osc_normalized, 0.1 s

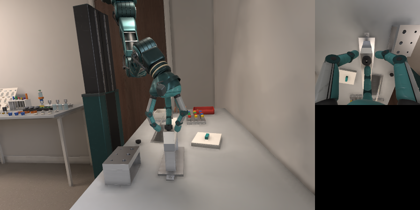R 354 -423 156, -1 1 -100, -90 43 1, 47, tips 0 -34 153, 26 15 152, -27 15 152. Base. Camera 460 -938 317, -25 95 -18, 97 24 -7

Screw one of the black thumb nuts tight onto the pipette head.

[-0.001, 0.003, -0.001, 0.000, 0.006, 0.326, 0.38, 0.000, 0.000, 0.000, 0.000, 0.000, 0.000, 0.000, 0.000, 0.000, 0.000, 0.000, 0.000]
